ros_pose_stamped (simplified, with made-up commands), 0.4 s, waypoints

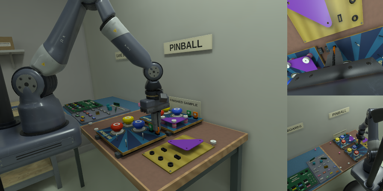R 419 -220 43, 0 0 -100, -100 2 0, 4. Base. Camera 12 -725 312, 56 80 -21, 80 -59 -9
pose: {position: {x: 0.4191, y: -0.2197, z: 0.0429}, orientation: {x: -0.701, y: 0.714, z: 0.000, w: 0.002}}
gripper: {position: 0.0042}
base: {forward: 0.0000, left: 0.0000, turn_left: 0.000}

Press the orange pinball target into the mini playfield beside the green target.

pose: {position: {x: 0.4175, y: -0.2190, z: 0.0272}, orientation: {x: -0.700, y: 0.714, z: 0.001, w: 0.001}}
gripper: {position: 0.0002}
